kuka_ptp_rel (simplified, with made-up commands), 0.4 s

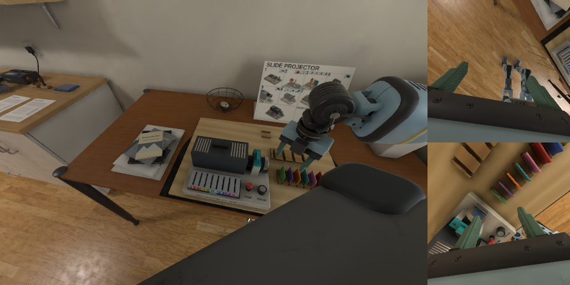R joints 108 88 -81 138 -90 91 -62, 326 -369 146, 1 -1 -100, -93 -37 -1, 68. L joints 150 58 -86 107 -60 115 -123, 397 303 401, 0 0 -100, 0 -100 0, 110. Torso joints 419. Base. Head -24 47. Camera 180 -33 521, 62 -28 -73, -41 -91 0

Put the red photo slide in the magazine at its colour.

R: PTP_REL {A1 -1.89, A2 19.70, A3 -6.63, A4 -2.24, A5 -3.55, A6 -7.80, A7 -46.07}
L: PTP_REL {A1 -0.11, A2 -0.04, A3 -0.07, A4 -0.03, A5 -0.08, A6 -0.07, A7 -0.05}
